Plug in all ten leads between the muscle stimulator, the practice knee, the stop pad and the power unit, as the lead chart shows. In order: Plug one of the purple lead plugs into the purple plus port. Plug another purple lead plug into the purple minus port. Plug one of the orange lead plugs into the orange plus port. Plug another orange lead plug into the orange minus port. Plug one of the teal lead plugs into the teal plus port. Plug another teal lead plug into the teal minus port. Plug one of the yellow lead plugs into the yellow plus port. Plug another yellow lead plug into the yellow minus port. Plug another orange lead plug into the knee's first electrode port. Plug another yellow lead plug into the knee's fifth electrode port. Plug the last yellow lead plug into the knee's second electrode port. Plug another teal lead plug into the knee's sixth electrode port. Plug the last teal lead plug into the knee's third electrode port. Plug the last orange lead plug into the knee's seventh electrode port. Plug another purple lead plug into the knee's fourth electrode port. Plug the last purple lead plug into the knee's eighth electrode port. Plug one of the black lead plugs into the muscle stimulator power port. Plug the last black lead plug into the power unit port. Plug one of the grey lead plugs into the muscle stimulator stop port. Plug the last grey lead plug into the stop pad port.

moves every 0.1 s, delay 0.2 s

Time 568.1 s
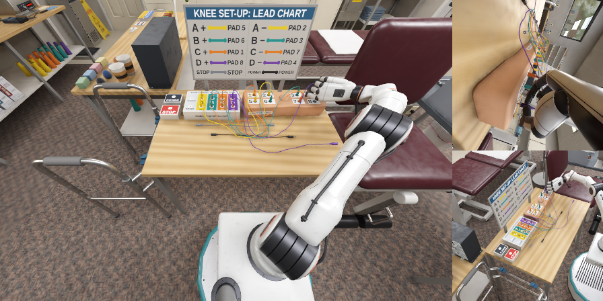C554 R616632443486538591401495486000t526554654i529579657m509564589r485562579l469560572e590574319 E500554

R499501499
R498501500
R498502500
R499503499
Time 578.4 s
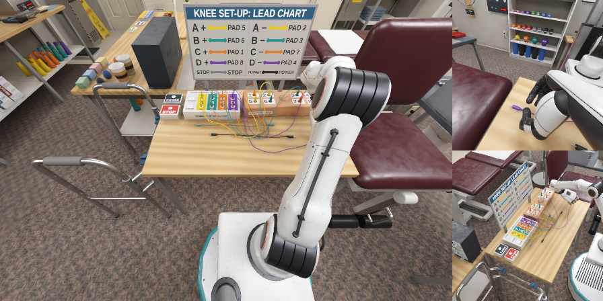C554 R621645373546589500500500400003t524549655i525584657m509562605r486557594l470555584e556549316 E500554

hold
hold
R500499499
hold
hold
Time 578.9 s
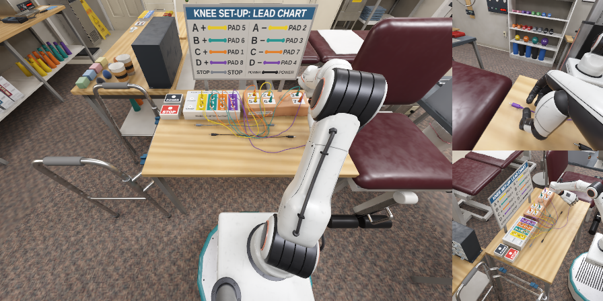C554 R621648373546589500500500400003t524549655i525584657m509562605r486557594l470555584e556550317 E500554

R508505496
R516512493
R520517492
R518517493500501500500
R511515495
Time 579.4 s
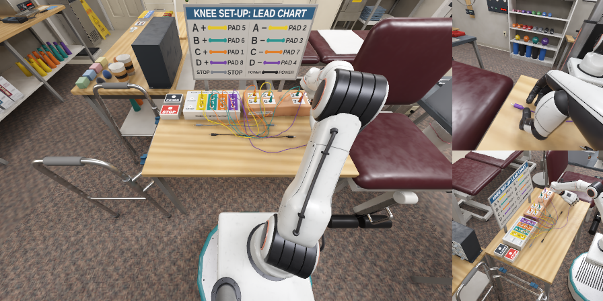C554 R624651371546589500500500400003t524549655i525584657m509562605r486557594l470555584e558551317 E500554

R503512498
R499506499
hold
hold
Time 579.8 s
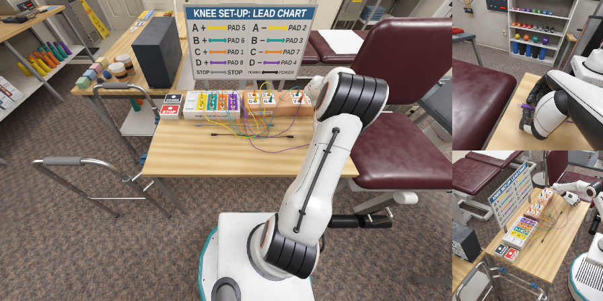C554 R629657370546589499499499400003t524549655i525584657m509562605r486557594l470555584e561554319 E500554

Rt499501500i500499500
Rt500504500i501495500
hold
hold
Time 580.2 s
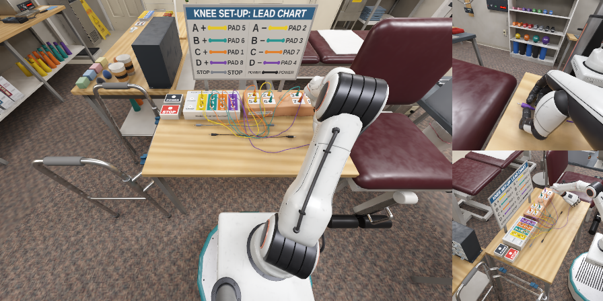C554 R629657370546589499499500400002t525550654i525584656m509562605r486557594l470555584e561554319 E500554

Rt499499500i499500500
Rt499501499i500498499m500500497r500501497l500501498
Rm500499495r500500496l501500496
Rt500503499r500500496l501501496
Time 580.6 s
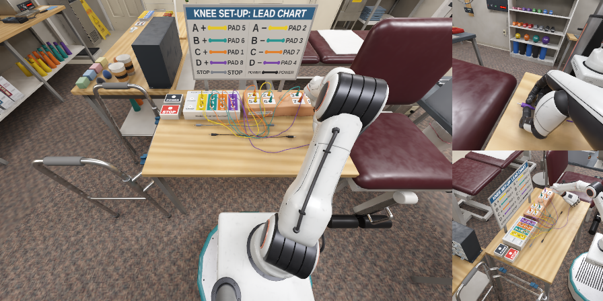C554 R629658370546589499499500400000t525551654i526580656m509562605r486557594l470555584e561554319 E500554

Ri500498499m500500495r500500496l501501496
Rm500500496r500500496l501501496
Rm500500496r500500496l500501497
Ri501497499m500500496r500501496l500501497
